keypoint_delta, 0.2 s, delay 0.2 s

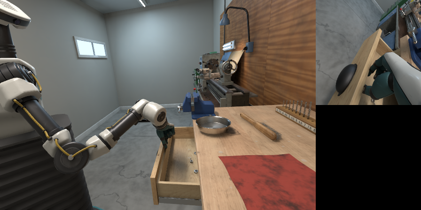R 0 384 674, 13 99 -2, 19 0 98, 11, tips 13 28 125, 15 66 126, 6 43 74, -10 40 66, -22 39 60. Camera 1203, -3 26 96, 99 10 0

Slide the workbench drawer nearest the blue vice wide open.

R452501509451501513449501505t504500500i501499499m500500500r500500500l501500500
